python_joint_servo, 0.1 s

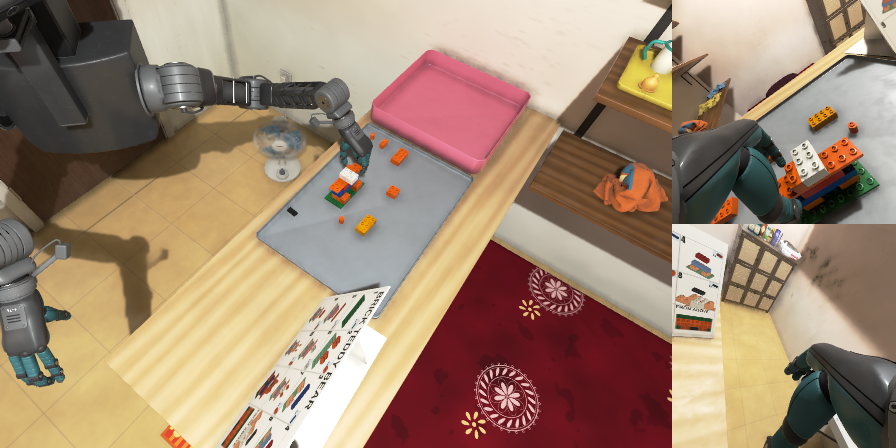R joints 96 15 -82 80 -119 84 -116, 637 10 1011, 0 0 -100, 100 0 0, 96, tips 15 -12 123, 21 106 124, 4 106 125, -13 107 122. L joints -45 29 80 120 57 -83 5, 178 693 873, 0 -1 -100, -75 -67 1, 29, tips 15 -16 124, 15 -78 126, 6 -44 74, -10 -40 66. Torso joints 228. Base. Camera 950 424 1781, -53 16 -83, 21 98 5
right.servo_j([1.680, 0.270, -1.436, 1.392, -2.077, 1.463, -2.027])
right.gripper.move(0.096)
right.move_thumb(0.015, -0.012, 0.123)
right.move_index(0.021, 0.106, 0.124)
right.move_middle(0.004, 0.106, 0.125)
right.move_ring(-0.013, 0.107, 0.122)
left.servo_j([-0.788, 0.500, 1.402, 2.093, 0.996, -1.450, 0.090])
left.gripper.move(0.029)
left.move_thumb(0.015, -0.016, 0.124)
left.move_index(0.015, -0.078, 0.126)
left.move_middle(0.006, -0.044, 0.074)
left.move_ring(-0.010, -0.040, 0.066)
torso.move(0.228)
base.move(0.000, 0.000, 0.000)

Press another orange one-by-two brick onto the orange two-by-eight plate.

left.servo_j([-0.783, 0.494, 1.428, 2.062, 0.875, -1.472, 0.242])
left.gripper.move(0.034)
left.move_thumb(0.015, -0.014, 0.124)
left.move_index(0.015, -0.080, 0.126)
left.move_middle(0.006, -0.043, 0.074)
